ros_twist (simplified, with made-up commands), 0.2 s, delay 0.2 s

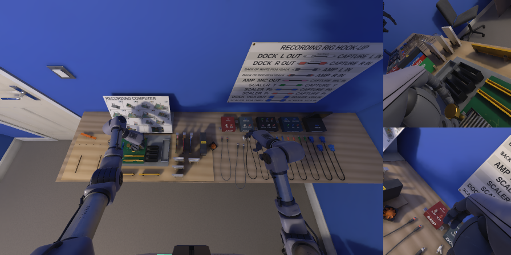R 432 -330 246, 0 0 -100, 96 26 0, 62, tips 15 8 124, 24 85 125, 5 85 125, -11 40 66, -27 38 59. L 469 346 84, 0 0 -100, 27 96 0, 12, tips 15 -28 124, 22 -65 126, 5 -44 64, -12 -41 57, -27 -39 52. Base. Head 0 66. Camera 220 0 926, 41 0 -91, 0 -100 0

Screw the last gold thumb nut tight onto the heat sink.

right_twist: {linear: {x: 0.000, y: 0.000, z: 0.000}, angular: {x: 0.00, y: 0.00, z: 0.00}}
right_gripper: {position: 0.062}
right_thumb: {thumb_x: 0.000, thumb_y: 0.000, thumb_z: 0.000}
right_index: {index_x: 0.000, index_y: 0.000, index_z: 0.000}
right_middle: {middle_x: 0.000, middle_y: 0.000, middle_z: 0.000}
right_ring: {ring_x: 0.000, ring_y: 0.000, ring_z: 0.000}
right_little: {little_x: 0.000, little_y: 0.000, little_z: 0.000}
left_twist: {linear: {x: -0.004, y: -0.003, z: 0.014}, angular: {x: 0.00, y: 0.00, z: 0.00}}
left_gripper: {position: 0.017}
left_thumb: {thumb_x: 0.000, thumb_y: 0.008, thumb_z: 0.000}
left_index: {index_x: 0.005, index_y: -0.014, index_z: 0.000}
left_middle: {middle_x: 0.000, middle_y: 0.007, middle_z: 0.013}
left_ring: {ring_x: 0.000, ring_y: 0.003, ring_z: 0.017}
left_little: {little_x: 0.001, little_y: 0.002, little_z: 0.012}
cmd_vel: {linear: {x: 0.000, y: 0.000}, angular: {z: 0.00}}
head: {pan: 0.00, tilt: 0.00}
